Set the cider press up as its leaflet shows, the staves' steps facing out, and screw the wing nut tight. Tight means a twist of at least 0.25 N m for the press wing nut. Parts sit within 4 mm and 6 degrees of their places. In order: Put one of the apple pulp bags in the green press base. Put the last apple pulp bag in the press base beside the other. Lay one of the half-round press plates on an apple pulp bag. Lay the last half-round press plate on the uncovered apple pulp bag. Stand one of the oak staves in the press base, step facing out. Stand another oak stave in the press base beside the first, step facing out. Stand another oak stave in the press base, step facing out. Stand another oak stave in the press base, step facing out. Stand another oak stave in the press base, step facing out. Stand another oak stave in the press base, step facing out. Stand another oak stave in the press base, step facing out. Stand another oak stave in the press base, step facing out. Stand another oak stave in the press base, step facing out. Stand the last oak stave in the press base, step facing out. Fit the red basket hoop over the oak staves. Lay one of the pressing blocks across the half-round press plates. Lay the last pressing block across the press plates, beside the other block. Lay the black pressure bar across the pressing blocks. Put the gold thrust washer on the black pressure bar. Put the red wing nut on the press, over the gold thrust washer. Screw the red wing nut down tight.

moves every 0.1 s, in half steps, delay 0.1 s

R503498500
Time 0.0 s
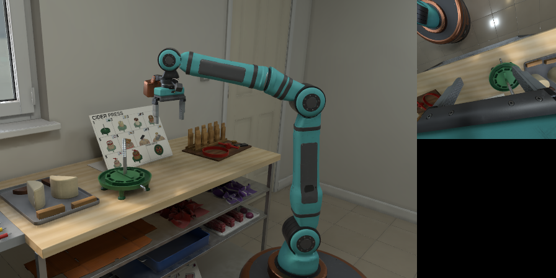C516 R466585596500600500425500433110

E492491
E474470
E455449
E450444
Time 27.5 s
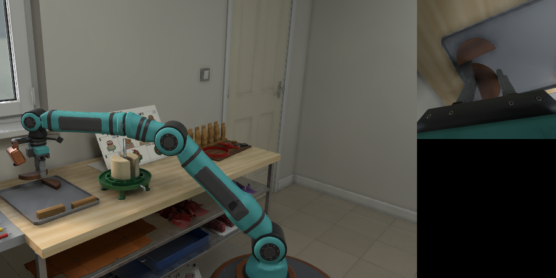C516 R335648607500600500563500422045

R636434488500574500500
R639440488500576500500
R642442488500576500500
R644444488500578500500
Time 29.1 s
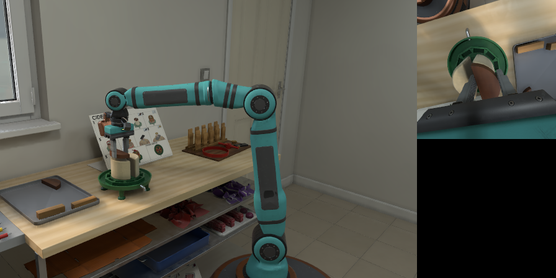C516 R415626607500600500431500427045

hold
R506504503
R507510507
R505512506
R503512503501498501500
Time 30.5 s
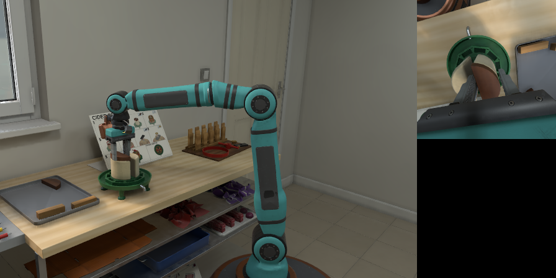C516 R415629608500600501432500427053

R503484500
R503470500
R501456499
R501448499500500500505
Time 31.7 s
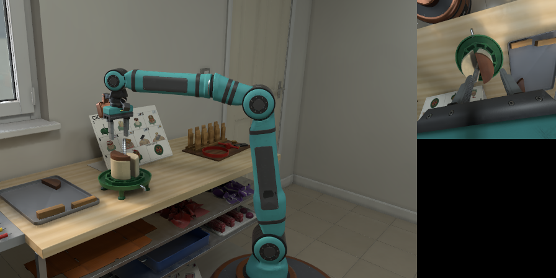C516 R413605608499600501432500426058

R424464512504496504500
R407500514505496506500
R394542514505496506500
R392572513505496506500
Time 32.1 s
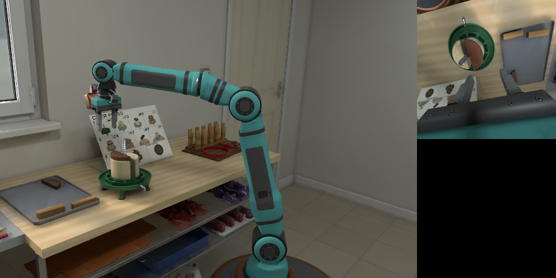C516 R399600611496600504434500425058

R396590514505496506500
R398596514505496509500
R400598515505496509500
R401598513505496509500
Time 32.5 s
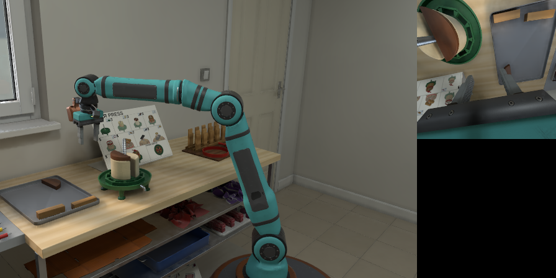C516 R379616613492599507436500423058

R401600512505496506500
R401600512505496506500
R402602513505496506500
R408602513503496507500
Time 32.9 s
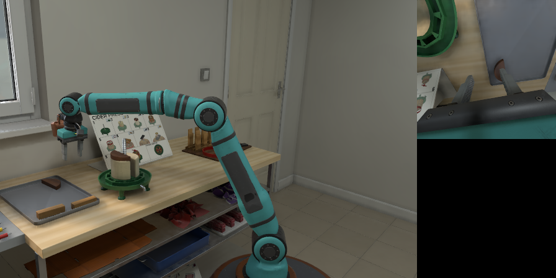C516 R360635616489599510438501422058

R417596512503496508500
R431584509503496508500
R454566505
R474546502502498503500
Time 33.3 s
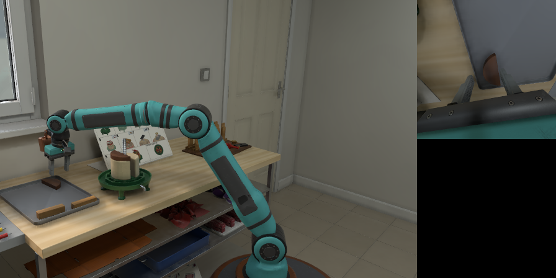C516 R345653618485598511440500420058

R491522502
R500506500501500502500
hold
hold
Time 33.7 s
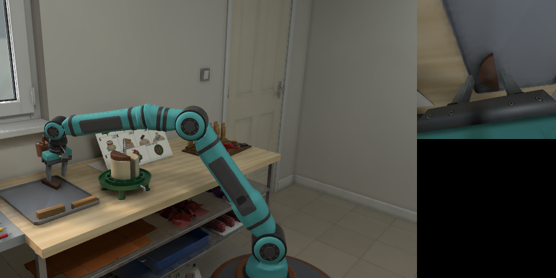C516 R343657618484598512440500420058

hold
R500508500
R498518501
R498528501500502500500
R500530500
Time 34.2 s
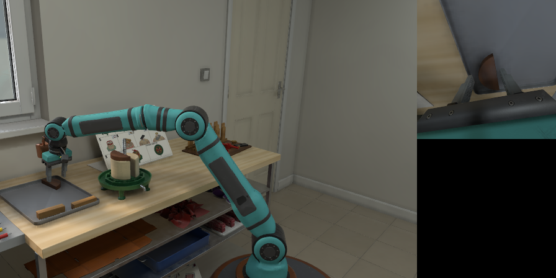C516 R343659618484598512440500420058

R503528500
R503524500
R503514500
R503504500500500500460
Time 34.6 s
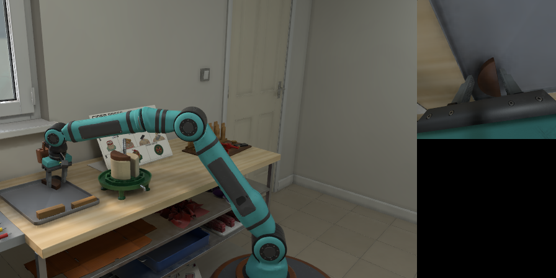C516 R343665618484598512439500421058

R503496500500500500460
R503494500500500500460
R502496499501500502490
R502494499501500502490
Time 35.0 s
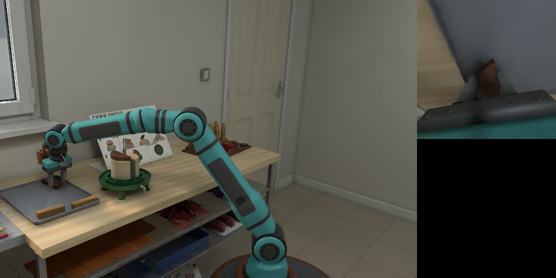C516 R343666618485598512439500421045

R502480499500500500490
R506462501
R516438508
R532420518
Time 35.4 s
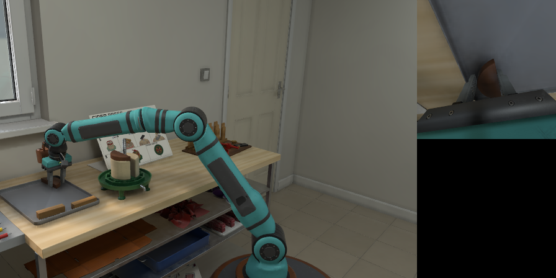C516 R343663618485598512439501421045

R555408536
R577408552500502500500
R596416563
R605428568500504500500
